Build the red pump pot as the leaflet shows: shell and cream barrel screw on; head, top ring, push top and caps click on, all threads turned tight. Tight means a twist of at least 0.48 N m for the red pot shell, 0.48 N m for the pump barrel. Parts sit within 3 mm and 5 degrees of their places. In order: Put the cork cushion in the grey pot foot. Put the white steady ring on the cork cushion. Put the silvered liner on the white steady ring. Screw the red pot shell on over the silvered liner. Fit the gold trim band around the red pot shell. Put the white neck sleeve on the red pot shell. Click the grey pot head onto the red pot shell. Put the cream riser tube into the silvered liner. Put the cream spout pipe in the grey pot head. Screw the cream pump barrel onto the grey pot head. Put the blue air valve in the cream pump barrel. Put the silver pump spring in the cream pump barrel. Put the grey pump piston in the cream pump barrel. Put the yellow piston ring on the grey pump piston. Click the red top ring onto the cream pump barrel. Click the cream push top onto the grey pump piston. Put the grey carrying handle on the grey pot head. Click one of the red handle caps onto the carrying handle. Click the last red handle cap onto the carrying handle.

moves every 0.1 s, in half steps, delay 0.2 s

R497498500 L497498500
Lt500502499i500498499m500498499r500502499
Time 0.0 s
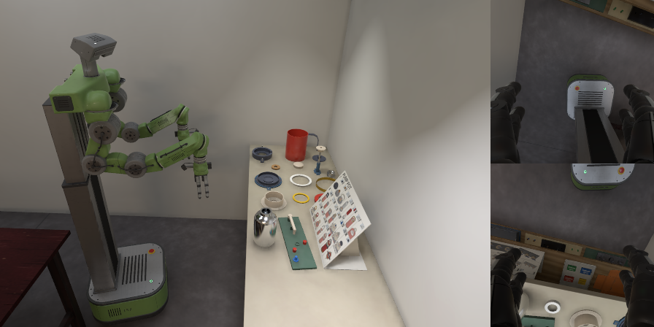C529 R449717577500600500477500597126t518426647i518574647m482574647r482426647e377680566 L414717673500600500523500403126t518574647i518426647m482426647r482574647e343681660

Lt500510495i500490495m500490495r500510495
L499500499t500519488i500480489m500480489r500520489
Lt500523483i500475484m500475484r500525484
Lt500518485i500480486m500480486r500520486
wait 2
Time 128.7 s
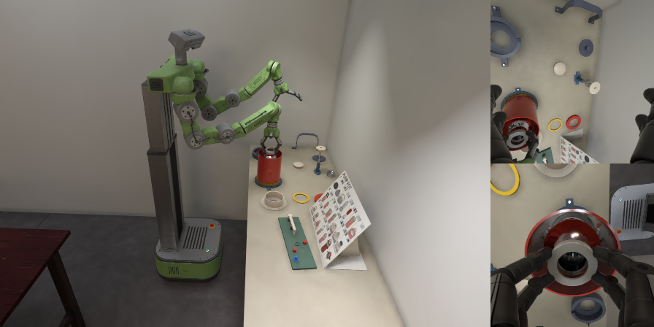C529 R544713672500600500401500512049t519468646i518533646m482532646r482468646e475677648 L572662730541591500591459497126t519592635i518409635m482408635r482592635e484651729

R497514497e499502499
Re501504499
Ri501480495m501479494r501519495
Ri501480495m501479494r501519495
Ri501480496m501480495r501519496
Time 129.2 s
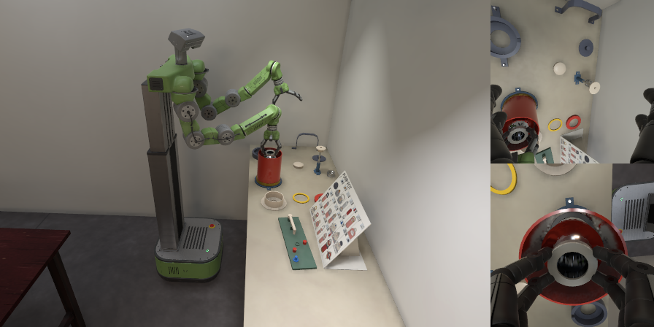C529 R544716672500600500401500512048t519468646i518533646m482532646r482468646e474677647 L572662730541591500591459497126t519592635i518409635m482408635r482592635e484651729

Rt499510498i501485497m501485497r501515497
Rt500503499i500495499m500495499r500505499
Rt500499500i500501500m500501500r500499500
Rt500499500i500501500m500501500r500499500
Rt500498500i500502500m500502500r500499500
Rt500498500i500502500m500502500r500498500
R497500500t500494500i500506500m500505500r500494500
Ri500506500m500506500r500493500
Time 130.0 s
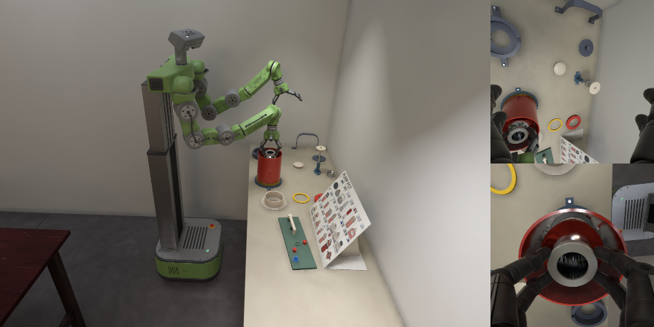C529 R544717672500600500401500512054t519465646i518535646m482535646r482466646e474678647 L572662730541591500591459497126t519592635i518409635m482408635r482592635e484651729

Ri500504500m500504500r500495500
Ri500501500
hold
hold
R499478499 L490518504500500503500
R498456496 L483540512500500506500t500496502i500503502m500503502r500497502
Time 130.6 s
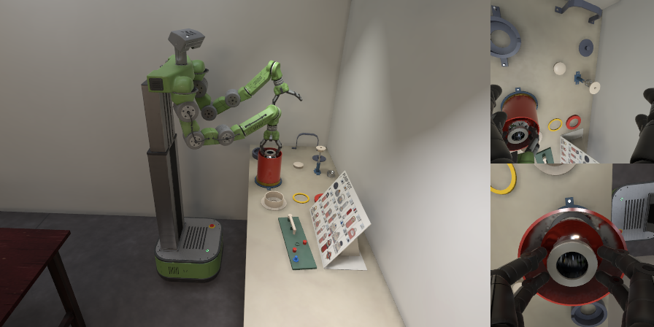C529 R544717673500600500401500512064t519460646i518540646m482540646r482460646e474678647 L572662730541591500591459497126t519592635i518409635m482408635r482592635e484651729

R503440491501500499500 L475564523500500508500t500494504i500505504m500505504r500495504
R508438480501500496500 L470578529499500510500
R522438457500500489500 L465590531499500513500i500504503m500504504r500496503
R535440434498500484500 L464594532500502514500t499500500i500503502m500503502r500497502
R542442421498500482500 L465594531500502514500t500496503i500510505m500509505r500490505
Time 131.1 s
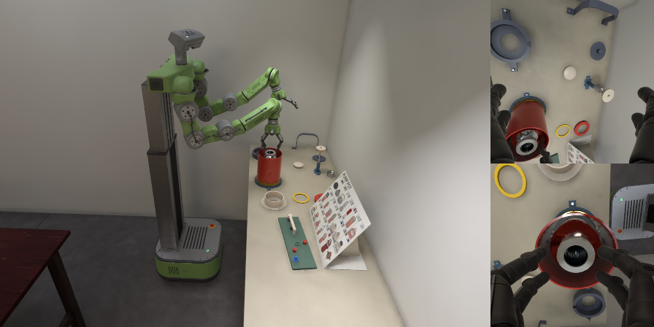C529 R546703668504600500401504512064t519460646i518540646m482540646r482460646e475669646 L566679736534594499594466497126t519587638i518413639m482412638r482587639e479661732

R540440417498500482500 L464594529500500514500t500501499i500502501m500502501r500498501
R537436417498500482500 L463594528500500514500t500496502i500508504m500508504r500492504
R533434418498500482500 L463594528502500513500t500501500i500495498m500496498r500505498
R529430420498500482500 L463594528502500513500
R526428417497500483500 L463596528500500514500m500495497
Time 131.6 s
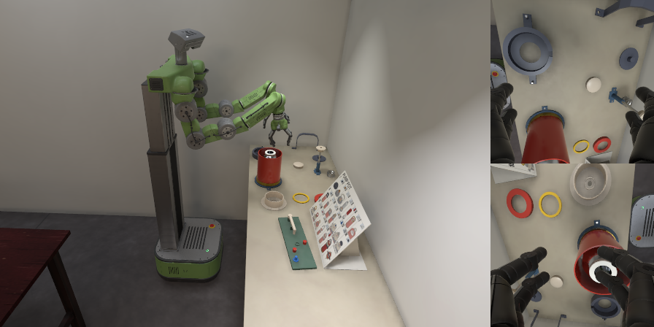C529 R557687647520598499403520512064t519460646i518540646m482540646r482460646e478664638 L557704744522598500597478496126t519584640i518420642m482419642r482581642e472673734

R523430417497500483500 L462594525500502514500
R522430416498502482500 L462596525500502514500
R519434419500502483500 L462596525500500511500
R516438425498500484500 L461594524500500511500
R511450439498500487500 L462590522502500513500
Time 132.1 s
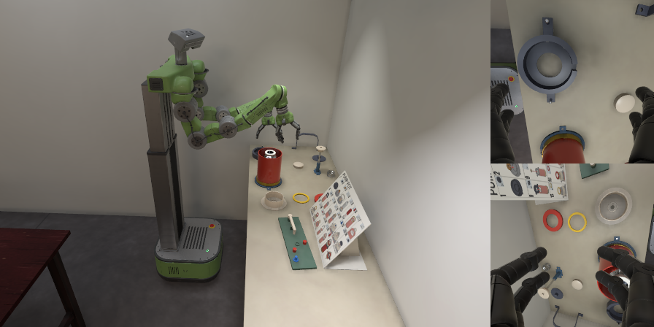C529 R564669626534594497407534512064t519460646i518540646m482540646r482460646e481657629 L547730751510599500599490496126t519586640i518414640m482414639r482586640e466683736

R507464457498500490500e507490487 L464584521500500511500e493538504
R502482480 L472566518500500508500
R498494493e483472500 L481544512500500506500e499518501
L492520506
hold
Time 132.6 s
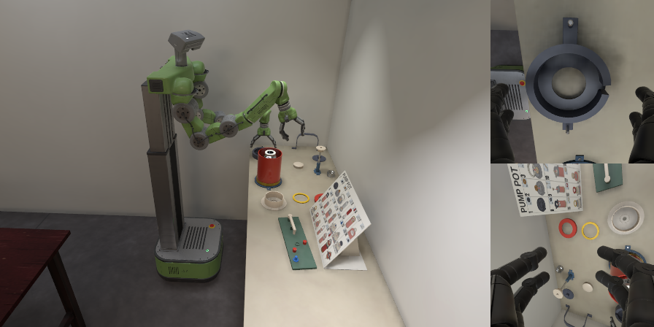C529 R567661616540592497409540511064t519460646i518540646m482540646r482460646e481652624 L539749756501600500600499495126t519586640i518414640m482414639r482586640e464691737

L496500499
hold
L499500499
L497510497501502501500
L496522496501504501500
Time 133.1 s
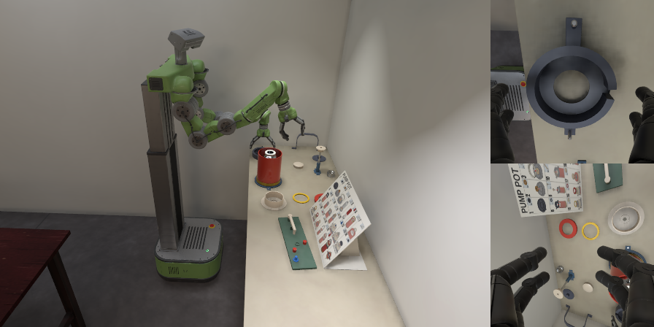C529 R566662616540591497409540511064t519460646i518540646m482540646r482460646e480651625 L539750756501600500600499495126t519586640i518414640m482414639r482586640e463691737

L496532496
R497498500 L497536497
L499532499500500500500
L499526499
L497514500
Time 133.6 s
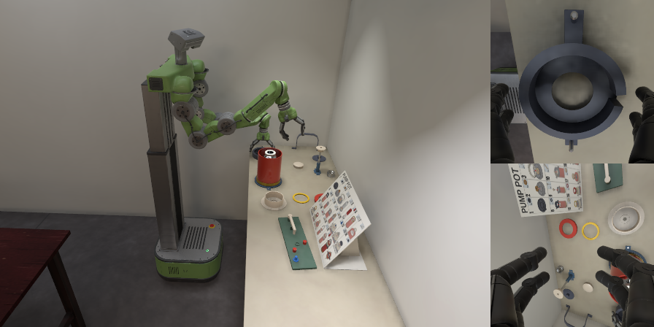C529 R566662616540591496409541511064t519460646i518540646m482540646r482460646e480651625 L538758755499600500600501494126t519586640i518414640m482414639r482586640e464694736

L497504500
hold
Lt500495503i500505503m500502502r500495503
Lt500493504i500508504m500504503r500493504
Lt500493504m500505503r500493504
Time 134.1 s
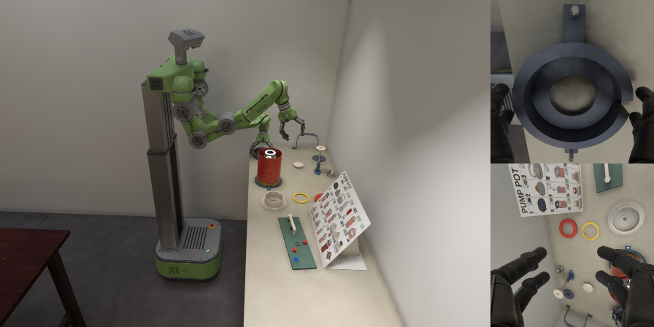C529 R566662616540591496409541511064t519460646i518540646m482540646r482460646e480651625 L538760755500600500600500494126t519585640i518415640m482414639r482585640e463694736

Li500506504m500506504r500494504
Lm500505503r500494503
Lt500503498i500499499m500505503r500499500
Li500499499m500506503
Lt500489503i500523507m500520506r500477507
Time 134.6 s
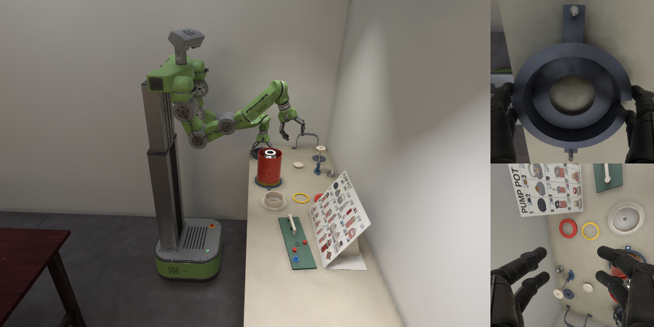C529 R566662616540591496409541511064t519460646i518540646m482540646r482460646e480651625 L538760755500600500600500494126t519579644i518420644m482421644r482579644e463694736

Lt500473508i500546509m500542508r500454509
Lt500461508i500564505m500561504r500436505
Lr500436505
hold
hold
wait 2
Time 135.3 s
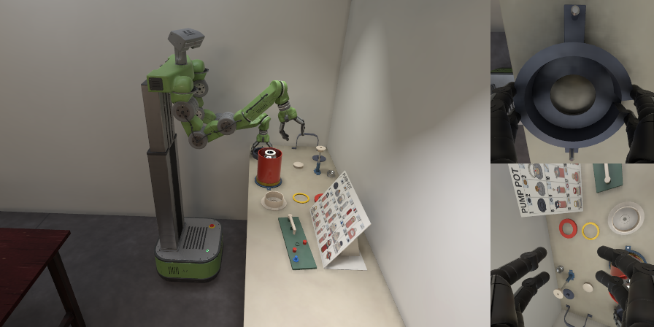C529 R566662616540591497409541511064t519460646i518540646m482540646r482460646e480651625 L538760755500600501600500494126t519577644i518425645m482425645r482577645e463694736

L500480500
L499458499
L501438496500494500500
L501430487500486500500
L506424470500468500500
L510426454500450500500
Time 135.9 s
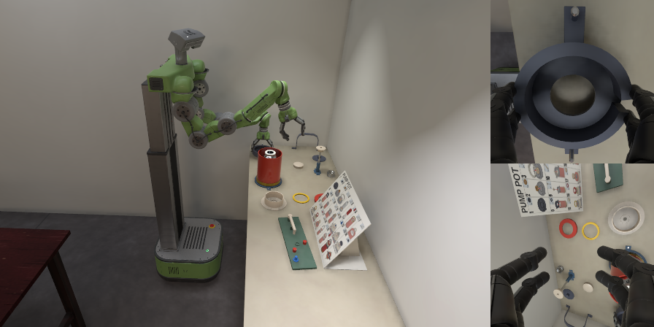C529 R567662616540591496409540511064t519460646i518540646m482540646r482460646e480651625 L539751755500600501600500497126t519577644i518425645m482425645r482577645e463691736

L513428446500440500500
L513428443500436500500
L513428443499436501500
L511428442499436501500
L511430442500436500500
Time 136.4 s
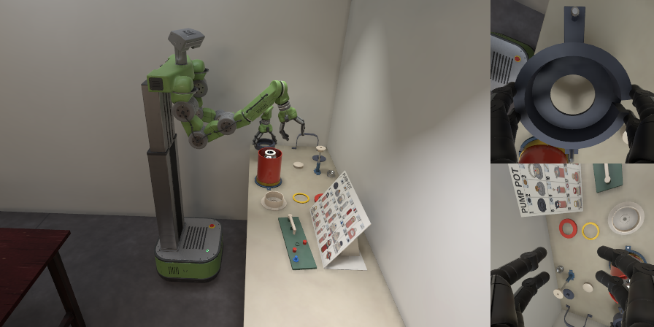C529 R567662616540591496409540511064t519460646i518540646m482540646r482460646e480651625 L541733742500600501590499543126t519577644i518425645m482425645r482577645e467686732

L513428443500436500500
L513430443500436500500
L513430443500436500500t499464506m501559503r501437504
L511432442500438500500
L510434443500438500500
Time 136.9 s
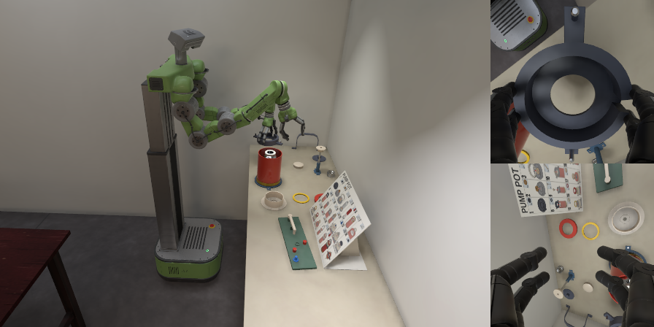C529 R566662616540591496409541511064t519460646i518540646m482540646r482460646e480651625 L545715728500600501551499586126t519577644i518425645m482425645r482577645e473677727

L508440442499438499500
L507448443499438499500
L504456443499436501500
L503464442500436500500i501561503m501560503r501437504
L498474441499436499500
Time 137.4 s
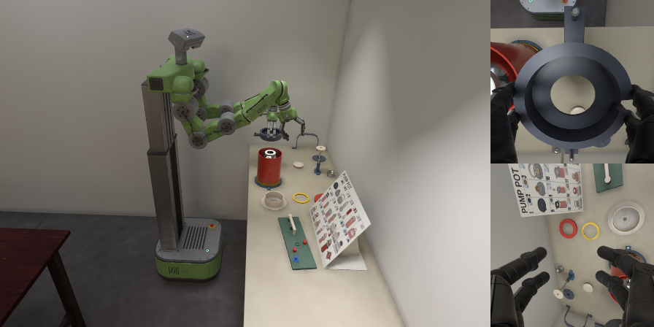C529 R566662616540591496409541511064t519460646i518540646m482540646r482460646e480651625 L548700712500600501497499600126t519577644i518425645m482425645r482577645e477664721

L496484441499438499500t498465506i501560503m501560503r501437504
L494490439499436499500i501560503m501560503r501437504
L491498439500436500500i501560503m501560503r501437504
L491502439499438499500i501560503m501560503r501437504
L490510441499438499500i501560503m501560503r501437504
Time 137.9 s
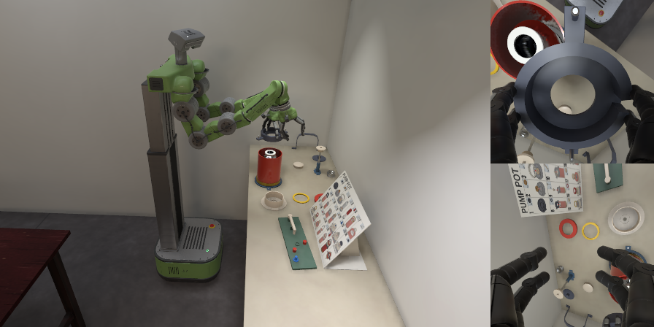C529 R567662616540591496409541511064t519460646i518540646m482540646r482460646e480651625 L548696697499600501442499581126t519577644i518425645m482425645r482577644e478661715

L490514441499436499500i501560503m501560503r501437504
L487518441500436500500i501560503m501560503r501437504
L486522442499438499500i501560503m501560503r501437504
L486524448499444499500i501560504m501560503r501437504
L488522461499456499500i501560504m501560503r501437504
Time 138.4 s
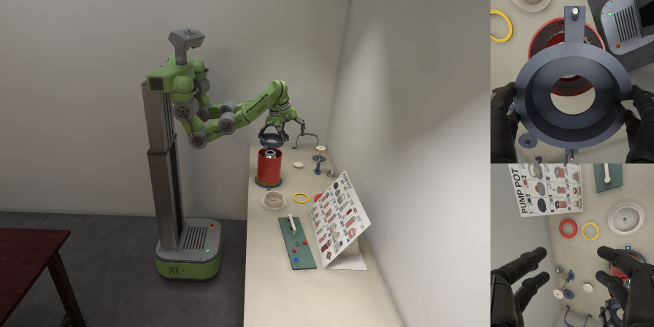C529 R567662616540591496409541511064t519460646i518540646m482540646r482460646e480651625 L545700681499600501407499536126t519577644i518425645m482425645r482577644e479665708

L491516472499470499500i501560504m501560503r501437504
L494508486499484499500i501560504m501560503r501437504
Li501560504m501560503r501437504
L497496503i501560504m501560503r501437504
Li501560504m501560503r501437504
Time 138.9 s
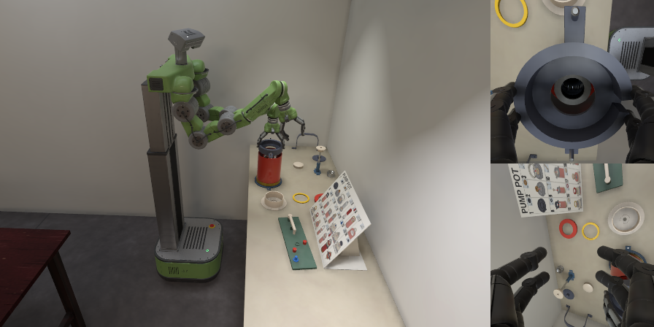C529 R567662616540591497409540511064t519460646i518540646m482540646r482460646e480651625 L544705672500600500400500507126t519577644i518425645m482425645r482577644e479670705

L497498503i501559504m501560503r501437504
L496510504497500500500i501559504m501560503r501437504
L496520507i501559504m501560503r501437504e499516507
L497524509497500500500i501559504m501561503r501437504e497514506
L497520506i501559504m501561503r501437504e497508506
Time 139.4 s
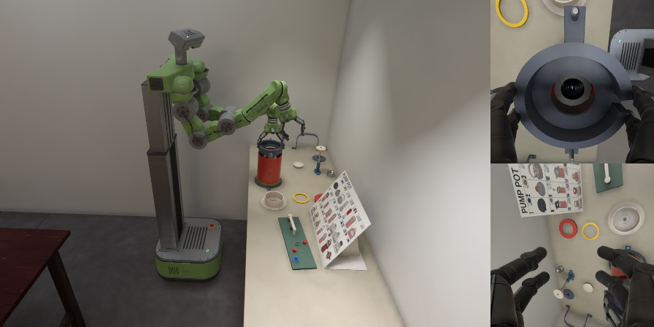C529 R566662616540591497409541511064t519460646i518540646m482540646r482460646e480651625 L543707673500600499400500507126t519577644i518425645m482425645r482577644e479672705

L497520503i501559504m501561503r501437504e499508501
L497516500i501559504m501561503r501437504e500508500
L496520502i501559504m501561503r501437504e499510501
L496518502i501559504m501561503r501437504e499512501
L497526503i501559504m501561503r501437504
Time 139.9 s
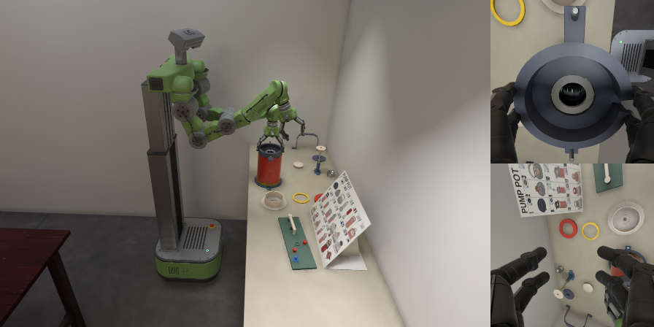C529 R566662616540591497409541511064t519460646i518540646m482540646r482460646e480651625 L544712673500600498400500507126t519577644i518425645m482425645r482577644e477674706

L497530503i501559504m501561503r501437504
R501500501 L497530503t500463507i500561504m500558504
L497528503
L497518503
L496508502
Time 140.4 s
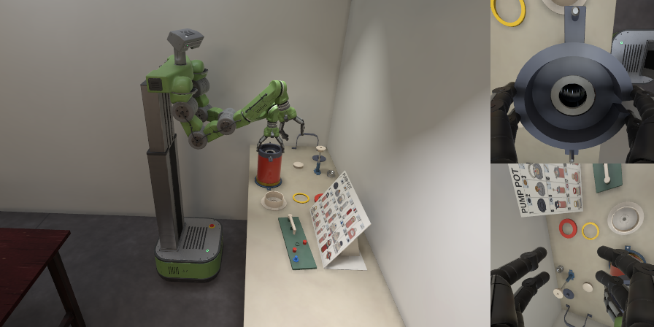C529 R566661616541591497409541511064t519460646i518540646m482540646r482460646e480651625 L544712673500600497400500507126t519577644i518425645m482425645r482577644e478674706

L496498502e497494500
L496492502
L496490502
hold
hold
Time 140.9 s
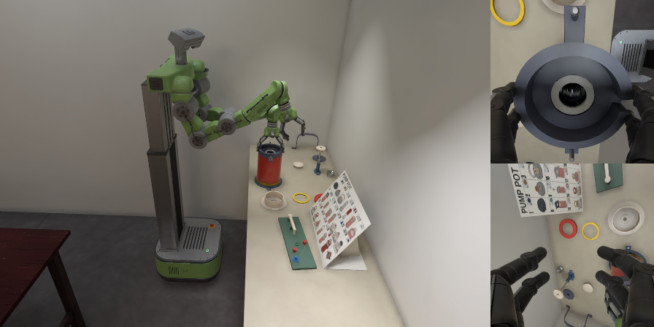C529 R567662616540591497409540511064t519460646i518540646m482540646r482460646e480651625 L544712673500600498400500508126t519577644i518425645m482425645r482577644e477673706

hold
hold
L496496502
hold
hold
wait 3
